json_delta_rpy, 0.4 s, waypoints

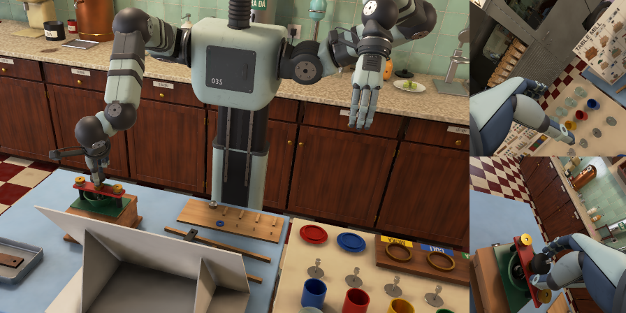R 467 -250 181, 0 -1 -100, -88 -47 1, 45, tips 12 11 105, 20 68 106, 5 69 106, -8 34 52. L 438 345 444, 0 0 -100, -100 0 0, 81, tips 13 10 103, 18 -89 104, 3 -89 105, -11 -90 102. Base. Camera 1241 282 776, -84 -19 -51, -25 97 6

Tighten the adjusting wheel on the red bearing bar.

{"right": {"position": {"x": -1.0, "y": -0.7, "z": 0.3}, "rotation": {"roll": 0.6, "pitch": 0.0, "yaw": 50.7}, "grip": 0.56, "thumb": {"thumb_x": 0.2, "thumb_y": -0.4, "thumb_z": 0.0}, "index": {"index_x": 0.0, "index_y": 0.2, "index_z": 0.0}, "middle": {"middle_x": 0.0, "middle_y": -1.0, "middle_z": 0.0}, "ring": {"ring_x": -0.2, "ring_y": 0.3, "ring_z": 2.4}}, "left": {"position": {"x": -0.6, "y": -1.1, "z": 0.5}, "rotation": {"roll": 0.1, "pitch": 0.0, "yaw": 0.0}}, "base": {"forward": 0.0, "left": 0.1, "turn_left": 0.0}}
